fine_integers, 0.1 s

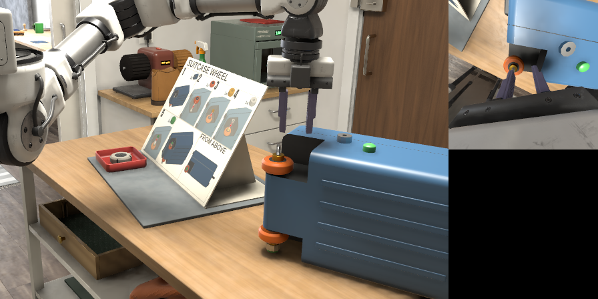R 699 -152 253, 0 0 -100, 72 -69 0, 36. Camera 17 -795 519, 59 74 -32, 78 -62 2
69947,-15187,25251,28884,12313,-7,3556

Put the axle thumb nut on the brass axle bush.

73826,-17510,25351,28880,12319,32,3556
